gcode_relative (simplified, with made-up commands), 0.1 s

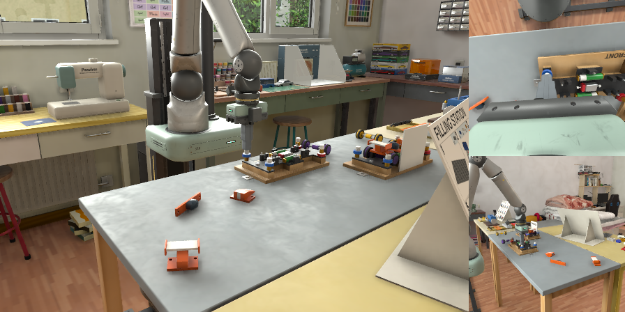R 393 -7 77, 0 0 -100, -1 100 0, 0. Camera 1189 -623 373, -77 56 -31, 58 81 0

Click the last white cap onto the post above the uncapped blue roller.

G91 G1 X0.5 Y14.4 Z6.1
